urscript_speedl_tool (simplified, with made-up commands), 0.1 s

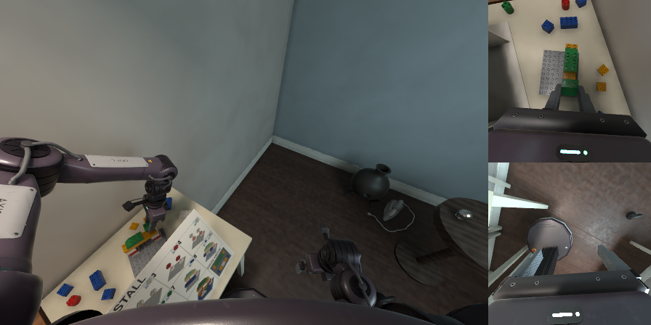R 249 687 114, 0 100 0, 100 0 2, 110. L -376 672 267, -39 87 -31, -62 0 79, 31. Base. Camera 804, 0 75 67, 100 0 0

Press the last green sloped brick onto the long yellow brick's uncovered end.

right: speedl(in_tool([0.005, 0.004, 0.002, 0.00, 0.00, 0.00]), a=5)
right: rq_move(0)
left: speedl(in_tool([0.022, -0.009, 0.063, 0.00, 0.00, 0.00]), a=5)
left: rq_move(208)
set_base([0.000, 0.000, 0.00])
